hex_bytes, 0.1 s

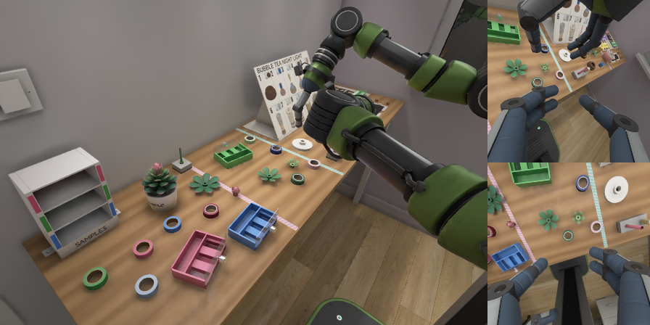R 198 327 686, 0 100 3, 79 -2 61, 62, tips 0 -40 145, 12 39 146, -12 39 146. L 247 308 590, 15 66 73, 86 -45 23, 31, tips 0 24 146, 12 -24 147, -12 -24 147. Base. Camera 1354, 2 58 82, 100 -4 0

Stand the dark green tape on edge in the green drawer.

7FB7F97FD8008008008238008008008008008008008008007FF80E7F77F27EA808C16800800800800800800800800800800800800
